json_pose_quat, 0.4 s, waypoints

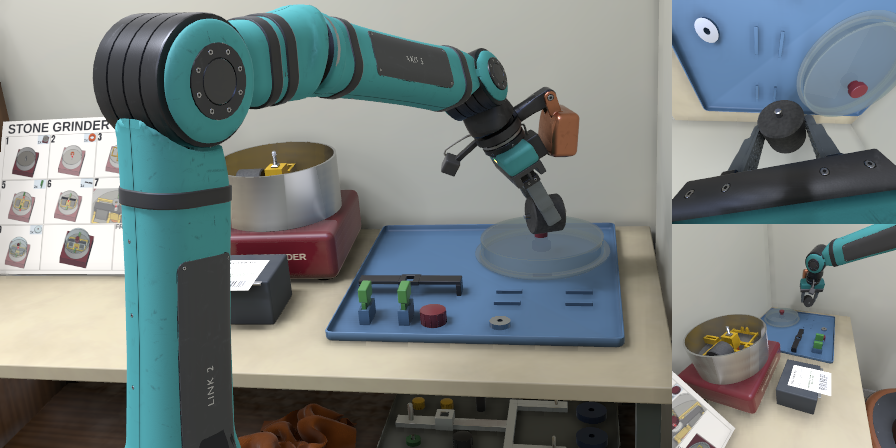R 482 -568 902, -3 -45 -89, 100 -5 0, 55. Camera -726 -94 1369, 93 -13 -34, -17 -98 -11
{"arm": {"position": [0.482, -0.568, 0.902], "rotation": [0.157, 0.706, 0.670, -0.167], "gripper": 0.055}}

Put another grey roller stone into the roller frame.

{"arm": {"position": [0.539, -0.516, 0.952], "rotation": [0.196, 0.503, 0.834, -0.118], "gripper": 0.046}}
